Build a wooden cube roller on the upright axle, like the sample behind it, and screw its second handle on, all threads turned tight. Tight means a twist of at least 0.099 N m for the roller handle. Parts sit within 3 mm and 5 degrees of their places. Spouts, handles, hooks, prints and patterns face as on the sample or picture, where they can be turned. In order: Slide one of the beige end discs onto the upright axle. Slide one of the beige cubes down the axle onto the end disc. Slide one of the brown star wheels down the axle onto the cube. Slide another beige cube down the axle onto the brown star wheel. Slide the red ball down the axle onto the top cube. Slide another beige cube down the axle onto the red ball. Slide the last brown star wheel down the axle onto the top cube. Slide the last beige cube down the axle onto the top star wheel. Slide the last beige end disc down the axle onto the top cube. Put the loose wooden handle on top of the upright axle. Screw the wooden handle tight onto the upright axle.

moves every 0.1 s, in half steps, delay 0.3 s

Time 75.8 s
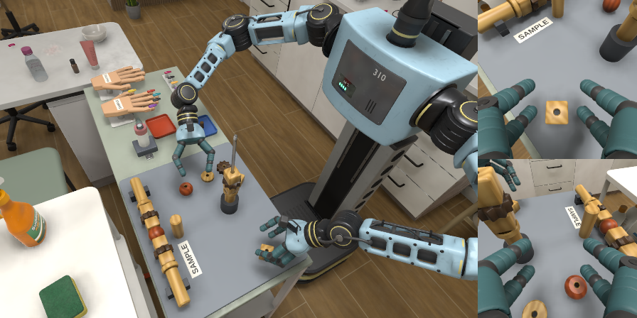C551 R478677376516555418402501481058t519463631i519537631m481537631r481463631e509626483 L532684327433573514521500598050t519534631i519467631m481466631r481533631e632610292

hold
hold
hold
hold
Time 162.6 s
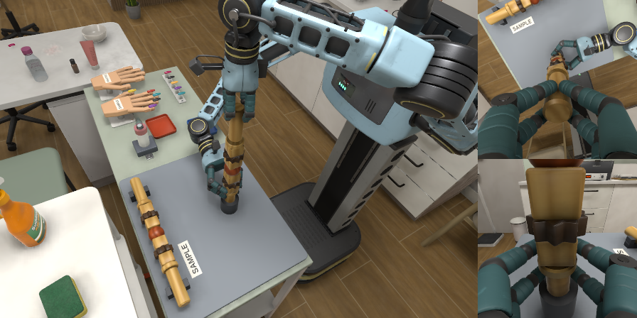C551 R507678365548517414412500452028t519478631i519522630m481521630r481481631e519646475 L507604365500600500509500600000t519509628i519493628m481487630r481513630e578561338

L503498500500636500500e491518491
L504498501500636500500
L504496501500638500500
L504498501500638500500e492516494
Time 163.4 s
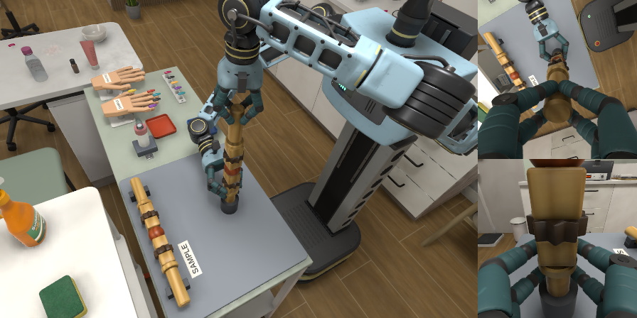C551 R507678365548517414412500452028t519478630i519523630m481521630r481481631e519646475 L506604365500600500599500486000t519509628i519493628m481487630r481513630e575567335

L503498500498638499500
L502498501500638500500e491514499
L503498502500638500500
L504498501500638500500
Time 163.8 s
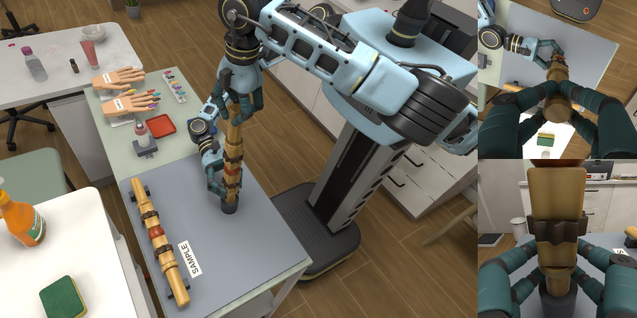C551 R507678365548517414412500452028t519478630i519523630m481521630r481481631e519646475 L507605365500600500551500414000t519509628i519493628m481487630r481513630e574569334

L504498501499638502500e493512500
L503498500499636502500
L504498501500636500500
L504498501498636499500e493510503
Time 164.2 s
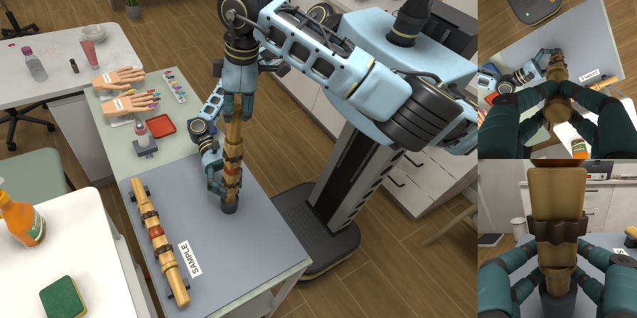C551 R507678365548517414412501452028t519478630i519523630m481521630r481481631e519646475 L506605365500600500472500404000t519508628i519493628m481487630r481513630e573572333

L504498501498638499500
L503498502499638502500
L503498502500630500500e496508502
L503498500500592500500
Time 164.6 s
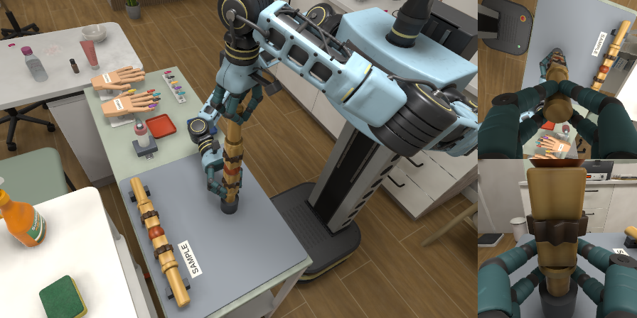C551 R507678365548517414412500452028t519478630i519523630m481521630r481481631e519646475 L507605365500600500417500445000t519508628i519493628m481487630r481513631e572573333

Ri499455472m499455469r499544469 L503496500500542500500i500508496r500484493
Ri499455472m499455469r499544469 L503496500500472500500t500501500i500503498m500508496r500489495
Ri499455472m499455469r499544469 L504498501500416500500t500507502i500493502m500499500r500500499
Ri499455471m499455469r499544469 L504498501499378502500t500512503i500486503m500492501r500507500
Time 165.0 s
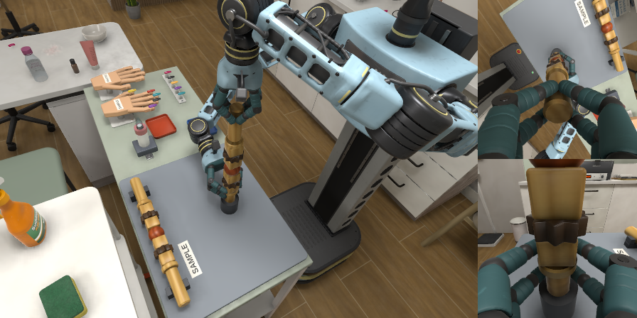C551 R507678365548517414412500452028t519478630i519523630m481521630r481481631e519646475 L506605365500600500401500510000t519508628i519493628m481487630r481513631e572574333

L504498501499364502500t500512503i500486503m500492501r500508501e502488504
L503498500500362500500t500507501i500486502m500492501r500508501
L503498500500362500500i500494501m500496501r500504501
L502498501500362500500i500499500m500499500e504488508
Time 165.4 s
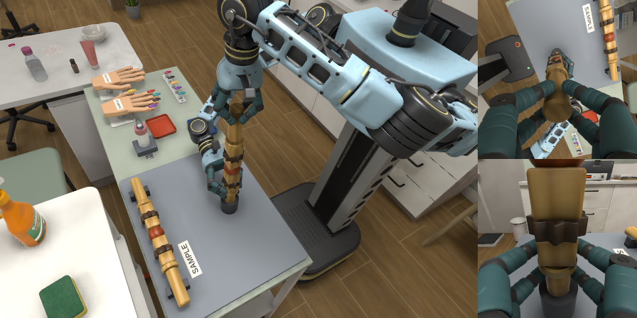C551 R507678365548517414412500452028t519478630i519523630m481521630r481481631e519646475 L507604365500600500407500463015t519517630i519486630m481483630r481516630e572574333

L503500502500362500500
L504500501502362501500
L504498501502362501500e505488503
L503498500502362501500
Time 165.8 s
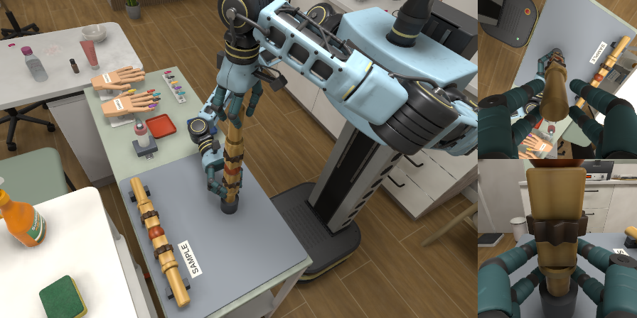C551 R507678365548517414412500452028t519478630i519523630m481521630r481481631e519646475 L506604365500600499463500407028t519522631i519478631m481478631r481522631e573571333

L503498500500362500500
L503500500500362500500e504486508
L503500500500362500500
L503500500502362501500
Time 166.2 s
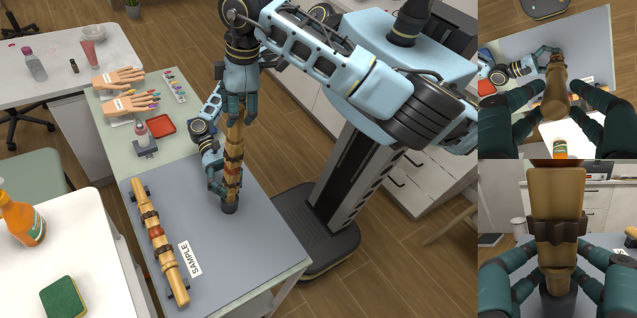C551 R507678365548517414412500452028t519478630i519523630m481521630r481481631e519646475 L507604365500600500542500409027t519522631i519478631m481478631r481522632e574569334

L504498501502362501500e506486509
Ri499455472m499455469r499544469 L504498501502362501500
Ri499455472m499455469r499544469 L503498500499360502500
Ri499455472m499455469r499544469 L503498500500360500500e505484511
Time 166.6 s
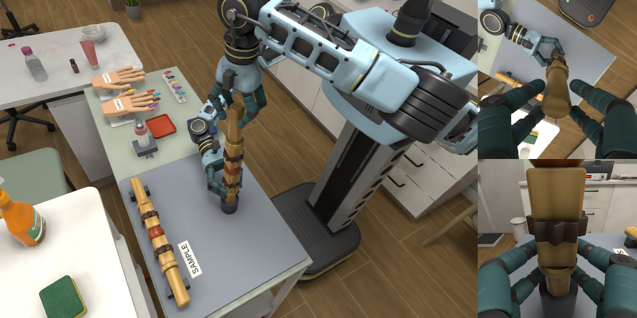C551 R507678365548517414412500452028t519478630i519523630m481521630r481481631e519646475 L507605365500600500595500468027t519522631i519478631m481478631r481522632e575567335

Ri499455472m499455469r499544469 L503498500500362500500
Ri499455472m499455469r499544469 L504498501502362501500
Ri499455472m499455469r499544469 L504498501500362500500e507484515
Ri499455472m499455469r499544469 L503500500499362502500
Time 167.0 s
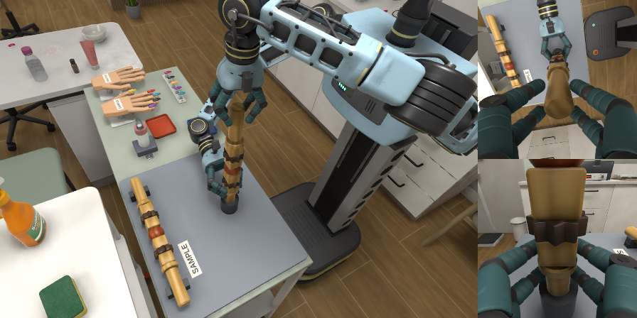C551 R507678365548517414412500452028t519478630i519523630m481521630r481481631e519646475 L506604365500600500588500547027t519522631i519478631m481478631r481522632e576564336

Ri499455472m499455469r499544469 L502500501499362502500
Ri499455472m499455469r499544469 L502500501499362502500e507486515
Ri499455472m499455469r499544469 L504498501502362501500
Ri499455472m499455469r499544469 L504498501502362501500e506482519
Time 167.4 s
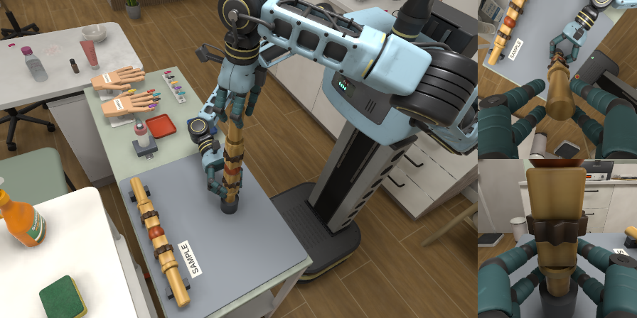C551 R507678365548517414412500452028t519478630i519523630m481521630r481481631e519646475 L507604365500600500526500597027t519522631i519478631m481478631r481522632e578561338

Ri499455472m499455469r499544469 L504498501500370500500
Ri499455472m499455469r499544469 L503498500500406500500
Ri499455472m499455469r499544469
Ri499455472m499455469r499544469
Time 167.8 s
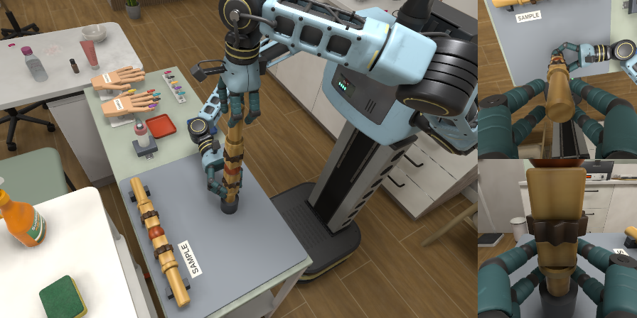C551 R507678365548517414412500452028t519478630i519523630m481521630r481481631e519646475 L507604365500600500448500585027t519522631i519478631m481478631r481522632e579558341

Ri499455472m499455469r499544469 Lt500495500i500506500m500505500r500494499
Ri499455472m499455469r499544469 Lt500490500i500510500m500510500
Ri499455472m499455469r499544469 Lt500493500i500505500m500504500
Ri499455472m499455469r499544469 Lt500496500i500505500m500505500r500495500
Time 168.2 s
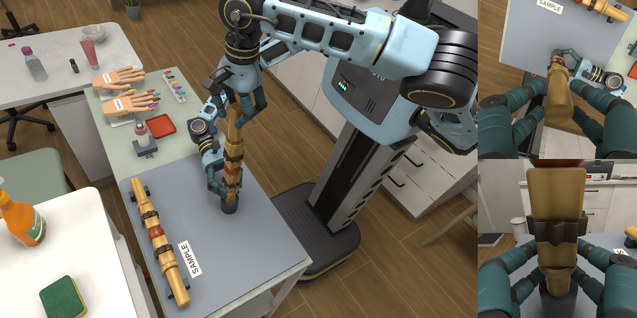C551 R507678365548517414412500452028t519478630i519523630m481521630r481481631e519646475 L507604365500600500424500565027t519522631i519479631m481479631r481522632e580557342

Ri499455472m499455469r499544469 Li500502499m500502499r500497499
Ri499455472m499455469r499544469 Lt500496498i500508497m500508497r500492497
Ri499455472m499455469r499544469 Lt500493496i500513494m500514494r500486494
Ri499455472m499455469r499544469 Lt500491496i500515493m500518492r500483493
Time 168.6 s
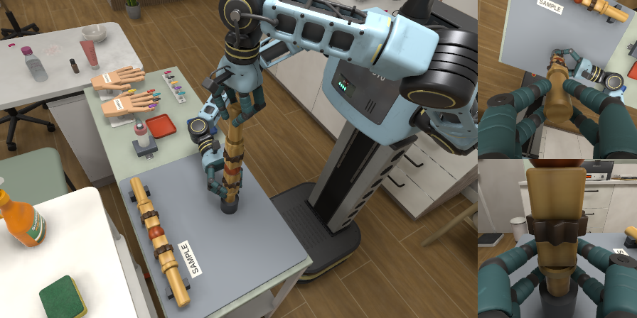C551 R507678365548517414412500452028t519478630i519523630m481521630r481481631e519646475 L507604365500600500424500565010t519513631i519487631m481484631r481517631e580557342

Ri499455472m499455469r499544469 Li500511495
Ri499455472m499455469r499544469 Lt500499500i500503499m500510496r500489496
Ri499455472m499455469r499544469
Ri499455472m499455469r499544469
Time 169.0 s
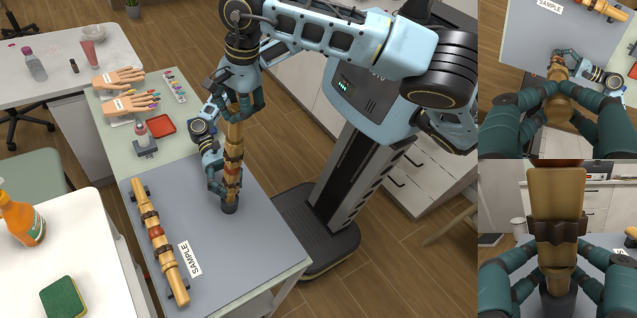C551 R507678365548517414412500452028t519478630i519523630m481521630r481481631e519646475 L507604365500600500424500566000t519508628i519494628m481487630r481515630e580557342

Ri499455472m499455469r499544469
Ri499455472m499455469r499544469
Ri499455472m499455469r499544469
Ri499455472m499455469r499544469
Ri499455472m499455469r499544469
Ri499455472m499455469r499544469 L504498501500524500500
Ri499455472m499455469r499544469 L504498501500566500500
Ri499455472m499455469r499544469 L504498501500606500500e491514489
Ri499455472m499455469r499544469 L503500500500630500500i500504498m500511496
Ri499455472m499455469r499544469 L503498500500636500500t500497499i500506497m500512495r500486495
Ri499455472m499455469r499544469 L503498500500638500500t500496498i500508496m500514494r500485494e489520488
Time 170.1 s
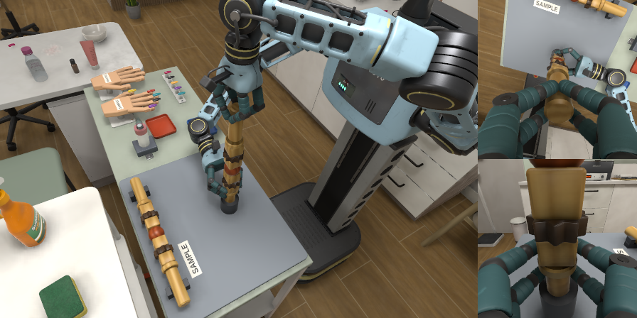C551 R507678365548517414412500452028t519478630i519523630m481521630r481481631e519646475 L507604365500600500447500585000t519508628i519494628m481487630r481515630e579559340

Ri499455472m499455469r499544469 L503498500500638500500m500515493r500484493
Ri499455472m499455469r499544469 L504498501500638500500i500508496
Ri499455472m499455469r499544469 L503498502500638500500e491518491
Ri499455472m499455469r499544469 L504498501500638500500
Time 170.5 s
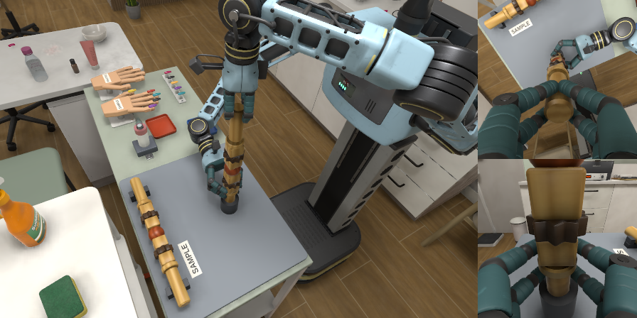C551 R507678365548517414412500452028t519478630i519523630m481521630r481481631e519646475 L506605365500600500525500597000t519508628i519494628m481488630r481515630e578562338

Ri499455472m499455469r499544469 L503498500500638500500
Ri499455472m499455469r499544469 L503498500500638500500e492516494
Ri499455472m499455469r499544469 L503498500500638500500
Ri499455472m499455469r499544469 L504498501499640502500
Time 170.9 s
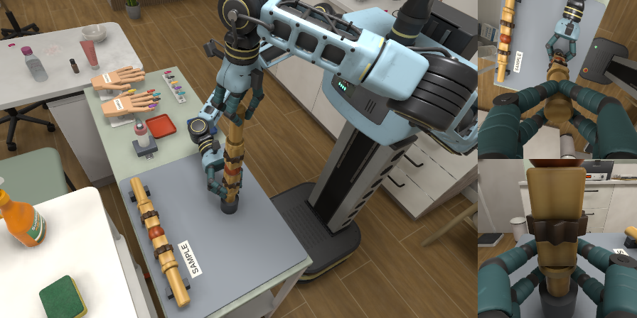C551 R507678365548517414412500452028t519478630i519523630m481521630r481481631e519646475 L507605365500600500582500557000t519508628i519494628m481488630r481515630e576565336

Ri499455472m499455469r499544469 L504498501500640500500e491516496
Ri499455472m499455469r499544469 L504498501498638499500
Ri499455472m499455469r499544469 L503498500498638499500
Ri499455472m499455469r499544469 L503498502500638500500e491516499
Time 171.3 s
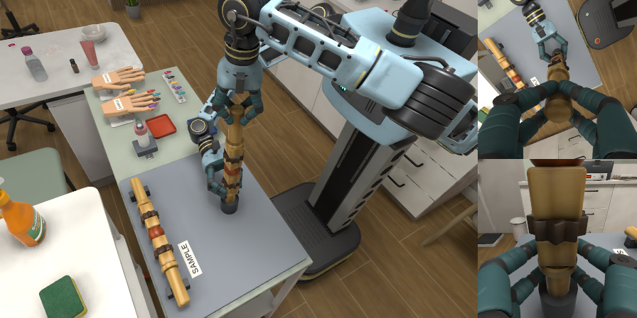C551 R507678365548517414412500452028t519478630i519523630m481521630r481481631e519646475 L507605365500600500598500479000t519508628i519494628m481488630r481515630e575567334

Ri499455472m499455469r499544469 L503498500500638500500
Ri499455472m499455469r499544469 L503498500499638502500
Ri499455472m499455469r499544469 L503498500499638502500e491514499
Ri499455472m499455469r499544469 L504498501499638502500
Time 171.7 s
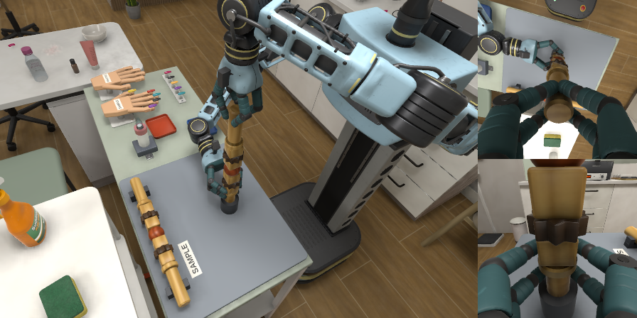C551 R507678365548517414412500452028t519478630i519523631m481521630r481481631e519646475 L507605365500600500552500415000t519508628i519494628m481488630r481515630e574570334

Ri499455472m499455469r499544469 L503498502500638500500e493510503
Ri499455472m499455469r499544469 L503498502498638499500
Ri499455472m499455469r499544469 L503498500498638499500
Ri499455472m499455469r499544469 L504498501500638500500e493510500
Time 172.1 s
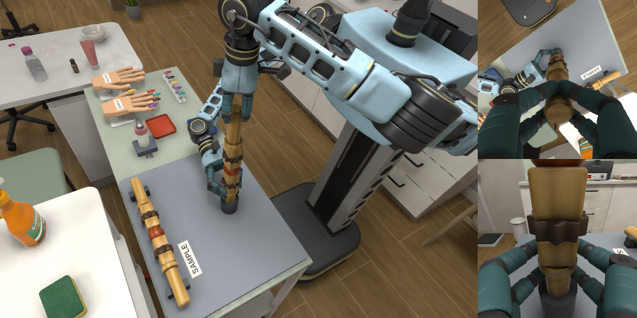C551 R507678365548517414412500452028t519478630i519523631m481521630r481481631e519646475 L507605365500600500474500404000t519508628i519495628m481488630r481515630e573572333

Ri499455472m499455469r499544469 L504498501500640500500
Ri499455472m499455469r499544469 L504498501500640500500
Ri499455472m499455469r499544469 L504498501499614502500
Ri499455472m499455469r499544469 L502498501499570502500
